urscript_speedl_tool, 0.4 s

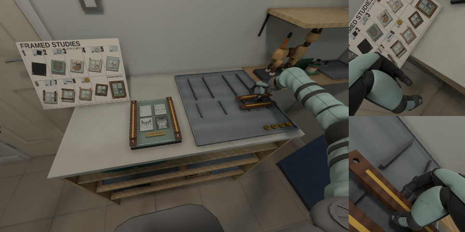R 445 471 551, 0 100 0, -19 0 98, 23, tips 13 23 104, 20 58 105, 5 58 105. L -508 335 199, 0 100 0, -5 0 -100, 11, tips 13 -23 104, 13 -56 105, 6 -36 62. Base. Head -12 42. Camera 513, 2 76 65, 100 -3 0

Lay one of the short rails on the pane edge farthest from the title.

speedl(in_tool([0.069, 0.007, -0.115, 0.00, 0.00, 0.00]), a=5) # right
rq_move(230) # right
set_thumb([0.000, 0.000, 0.000]) # right
set_index([0.000, -0.003, -0.001]) # right
set_middle([0.000, 0.000, 0.000]) # right
speedl(in_tool([0.000, 0.000, 0.000, 0.00, 0.00, 0.00]), a=5) # left
rq_move(223) # left
set_thumb([0.000, 0.000, 0.000]) # left
set_index([0.000, 0.000, 0.000]) # left
set_middle([0.000, 0.000, 0.000]) # left
set_base([0.000, 0.000, 0.000])
set_head([0.00, 0.00])
